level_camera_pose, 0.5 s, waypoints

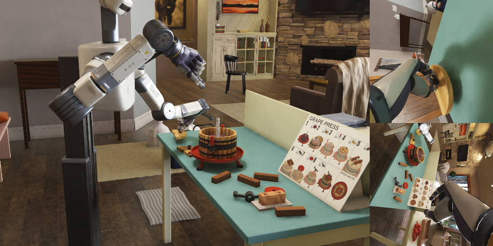R 51 188 1218, 67 74 -2, 6 -3 100, 16, tips 15 25 124, 16 69 126, 7 44 74, -10 40 66, -22 39 59. L -22 642 2308, -58 81 -11, 19 0 -98, 13, tips 15 -31 124, 24 -59 126, 6 -59 125, -10 -40 59, -21 -41 54. Base. Camera 714, 0 25 97, 100 0 0
R513547554567574498506497600016t500500500i500500500m500500500r500500500l500500500 L495660827442581489519500402013t500500500i500500500m500500500r500500500l500500500 B500500500

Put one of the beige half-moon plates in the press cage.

L506655820443581512479500402000t502480493i498511496m500510495r500499498l500499498
